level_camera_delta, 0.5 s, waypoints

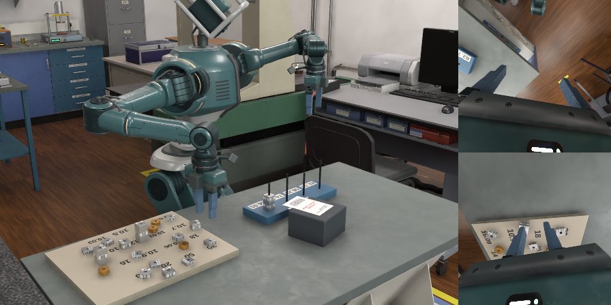R -69 603 1300, -1 100 0, 74 0 -67, 36. L 297 469 1877, 0 100 0, 41 0 91, 110. Base. Camera 678, 0 32 95, 100 1 0

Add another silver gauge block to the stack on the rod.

R429513454500495500500 L500500500 B500500500
